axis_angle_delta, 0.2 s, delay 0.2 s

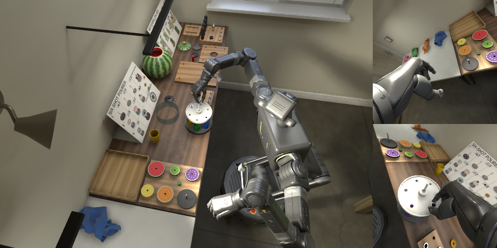R 400 -325 161, -7 19 -98, 93 37 0, 4, tips 15 33 124, 16 59 125, 6 45 63, -10 42 56, -22 42 51. L 434 350 320, 0 0 -100, -100 0 0, 33, tips 15 -13 125, 15 -80 126, 6 -43 74, -10 -41 66, -22 -39 59. Base. Camera 567 596 1314, -5 -55 -83, -99 13 -3

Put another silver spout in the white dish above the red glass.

right position: 0.0 0.0 -1.2; gripper: 0.0; thumb: 0.2 2.0 -0.7; index: 0.3 -1.9 -0.7; middle: 0.0 0.0 0.0; ring: 0.0 0.0 0.0; little: 0.0 0.0 0.0
left position: 0.0 0.0 0.0; gripper: 3.4; thumb: 0.0 0.0 0.0; index: 0.0 0.1 0.0; middle: 0.0 0.0 0.0; ring: 0.0 0.0 -0.1; little: 0.0 0.0 0.0
base: 0.0 0.0 0.0
